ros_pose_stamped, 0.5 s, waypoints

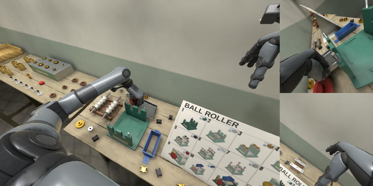R 521 -122 1227, 1 0 -100, 100 0 1, 96, tips 17 -13 122, 29 106 123, 6 107 125, -18 107 121. L 534 268 858, 0 1 -100, -10 99 1, 0, tips 16 -42 122, 24 -55 124, 6 -54 124, -13 -40 59. Base. Head 27 44. Camera 123 37 1419, 64 32 -70, 45 -89 0
right_pose: {position: {x: 0.5214, y: -0.1223, z: 1.2272}, orientation: {x: 0.707, y: 0.707, z: 0.002, w: 0.002}}
right_gripper: {position: 0.0960}
right_thumb: {thumb_x: 0.0168, thumb_y: -0.0127, thumb_z: 0.1219}
right_index: {index_x: 0.0291, index_y: 0.1060, index_z: 0.1235}
right_middle: {middle_x: 0.0056, middle_y: 0.1070, middle_z: 0.1246}
right_ring: {ring_x: -0.0180, ring_y: 0.1068, ring_z: 0.1211}
left_pose: {position: {x: 0.5340, y: 0.2676, z: 0.8581}, orientation: {x: 0.051, y: -0.999, z: -0.006, w: 0.001}}
left_gripper: {position: 0.0000}
left_thumb: {thumb_x: 0.0165, thumb_y: -0.0416, thumb_z: 0.1224}
left_index: {index_x: 0.0242, index_y: -0.0550, index_z: 0.1245}
left_middle: {middle_x: 0.0056, middle_y: -0.0544, middle_z: 0.1242}
left_ring: {ring_x: -0.0133, ring_y: -0.0403, ring_z: 0.0591}
base: {forward: 0.0000, left: 0.0000, turn_left: 0.000}
head: {pan: 0.468, tilt: 0.777}

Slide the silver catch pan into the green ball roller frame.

right_pose: {position: {x: 0.5215, y: -0.1226, z: 1.2264}, orientation: {x: 0.707, y: 0.707, z: 0.000, w: 0.000}}
left_pose: {position: {x: 0.5385, y: 0.2677, z: 0.8841}, orientation: {x: 0.051, y: -0.999, z: -0.005, w: 0.000}}
left_thumb: {thumb_x: 0.0217, thumb_y: -0.0728, thumb_z: 0.1052}
left_index: {index_x: 0.0232, index_y: -0.0368, index_z: 0.1163}
left_middle: {middle_x: 0.0056, middle_y: -0.0383, middle_z: 0.1151}
left_ring: {ring_x: -0.0133, ring_y: -0.0413, ring_z: 0.0576}
base: {forward: -0.0001, left: 0.0000, turn_left: -0.001}
